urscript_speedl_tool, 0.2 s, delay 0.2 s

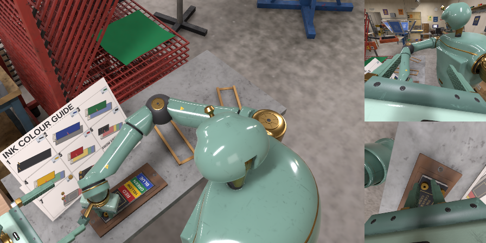R -246 1157 486, 0 100 0, -99 0 17, 27. L -255 763 334, 74 7 67, 64 23 -73, 110. Base. Camera 1201, 0 80 60, 100 0 0

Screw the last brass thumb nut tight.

speedl(in_tool([-0.001, -0.004, -0.001, -0.01, 0.00, -1.96]), a=5) # right
rq_move(193) # right
speedl(in_tool([0.000, 0.000, 0.000, 0.00, 0.00, 0.00]), a=5) # left
rq_move(0) # left
set_base([0.000, 0.000, 0.00])
